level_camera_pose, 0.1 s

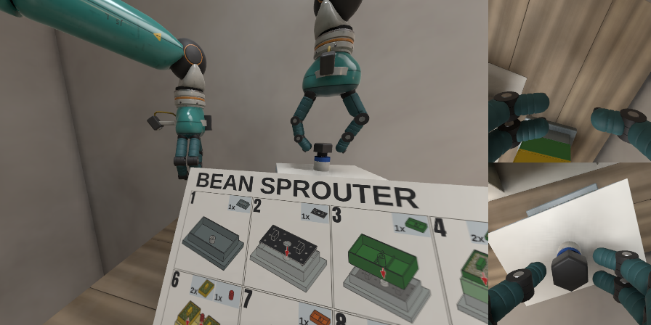R 150 26 310, -1 100 0, -89 0 46, 41, tips 0 -30 145, 12 29 147, -12 29 146. L -110 103 350, 0 100 0, -9 0 100, 33, tips 0 26 129, 12 -24 131, -12 -24 131. Base. Camera 315, 0 20 98, 100 0 0
R538506327499600500411500546041t500500500i500500500m500500500 L472526337500600500491500600033t500500500i500500500m500500500 B500500500

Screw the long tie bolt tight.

R537506327499600500406500535042i500499500
